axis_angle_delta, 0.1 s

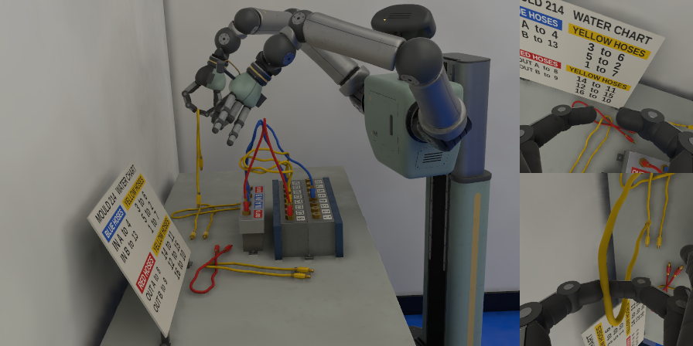R 665 -157 355, 47 -1 -88, -85 26 -46, 1, tips 0 -11 128, 23 78 145, 0 8 129, -23 78 145. L 678 225 401, 70 -10 -70, -4 -99 11, 17, tips 0 18 129, 23 -102 129, 0 -16 131, -23 -101 131. Base. Camera 913 1660 726, -22 -93 -30, -97 25 -5

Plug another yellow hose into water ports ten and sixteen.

right position: 0.0 0.0 0.2; rotation: -0.35 -0.92 -0.17 0.2; gripper: 0.1; thumb: 0.0 1.7 -1.2; index: 0.0 0.0 0.0; middle: 0.0 -2.7 -2.1; ring: 0.0 0.0 0.0
left position: 0.0 0.0 0.0; rotation: 0.97 0.23 -0.03 0.1; gripper: 1.7; thumb: 0.0 0.0 0.0; index: 0.0 -0.1 0.0; middle: 0.0 0.0 0.0; ring: 0.0 -0.2 -0.2
base: 0.0 0.0 0.0
